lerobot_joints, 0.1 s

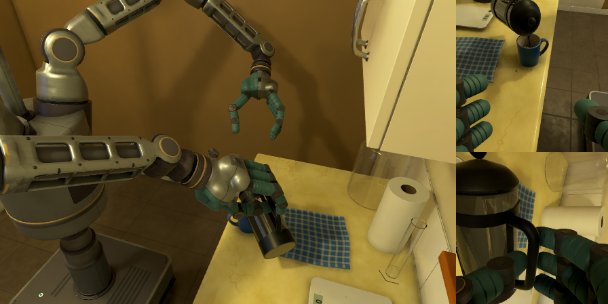R joints 42 60 55 114 42 -28 -104, 835 -24 231, 66 44 -61, 56 25 79, 7, tips 0 -20 231, 37 12 234, 0 16 234, -37 14 233. L joints 51 48 24 81 16 66 -32, 697 361 215, 14 -80 -59, -98 -18 0, 117, tips 0 74 232, 37 -71 235, 0 -71 235, -37 -71 235. Torso joints 260. Camera 915 -652 855, -25 77 -59, 95 31 1
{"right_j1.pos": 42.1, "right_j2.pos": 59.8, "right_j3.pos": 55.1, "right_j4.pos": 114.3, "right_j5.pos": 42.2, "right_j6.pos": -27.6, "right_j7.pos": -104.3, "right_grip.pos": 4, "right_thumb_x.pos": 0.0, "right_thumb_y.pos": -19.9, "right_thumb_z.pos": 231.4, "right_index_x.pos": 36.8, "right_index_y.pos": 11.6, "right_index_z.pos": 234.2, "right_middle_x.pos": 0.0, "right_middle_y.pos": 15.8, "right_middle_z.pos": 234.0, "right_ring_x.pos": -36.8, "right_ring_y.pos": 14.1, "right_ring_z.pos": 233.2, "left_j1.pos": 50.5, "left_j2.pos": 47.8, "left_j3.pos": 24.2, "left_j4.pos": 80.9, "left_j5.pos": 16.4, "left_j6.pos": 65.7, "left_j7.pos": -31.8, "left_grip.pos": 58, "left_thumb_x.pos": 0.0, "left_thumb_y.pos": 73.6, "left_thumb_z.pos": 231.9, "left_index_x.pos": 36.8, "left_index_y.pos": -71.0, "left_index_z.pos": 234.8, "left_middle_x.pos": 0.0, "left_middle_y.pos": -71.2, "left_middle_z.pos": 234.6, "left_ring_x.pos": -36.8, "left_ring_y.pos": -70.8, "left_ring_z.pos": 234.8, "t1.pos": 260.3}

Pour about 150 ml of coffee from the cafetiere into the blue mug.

{"right_j1.pos": 42.1, "right_j2.pos": 59.7, "right_j3.pos": 55.2, "right_j4.pos": 114.4, "right_j5.pos": 42.2, "right_j6.pos": -27.6, "right_j7.pos": -104.3, "right_grip.pos": 0, "right_thumb_x.pos": 0.0, "right_thumb_y.pos": -2.0, "right_thumb_z.pos": 223.5, "right_index_x.pos": 36.9, "right_index_y.pos": 8.5, "right_index_z.pos": 232.8, "right_middle_x.pos": 0.0, "right_middle_y.pos": 6.7, "right_middle_z.pos": 230.2, "right_ring_x.pos": -36.9, "right_ring_y.pos": 6.9, "right_ring_z.pos": 230.1, "left_j1.pos": 50.6, "left_j2.pos": 47.8, "left_j3.pos": 24.2, "left_j4.pos": 80.9, "left_j5.pos": 16.4, "left_j6.pos": 65.6, "left_j7.pos": -31.8, "left_grip.pos": 58, "left_thumb_x.pos": 0.0, "left_thumb_y.pos": 73.7, "left_thumb_z.pos": 231.9, "left_index_x.pos": 36.9, "left_index_y.pos": -71.5, "left_index_z.pos": 234.8, "left_middle_x.pos": 0.0, "left_middle_y.pos": -71.1, "left_middle_z.pos": 234.6, "left_ring_x.pos": -36.9, "left_ring_y.pos": -70.6, "left_ring_z.pos": 234.9, "t1.pos": 260.4}
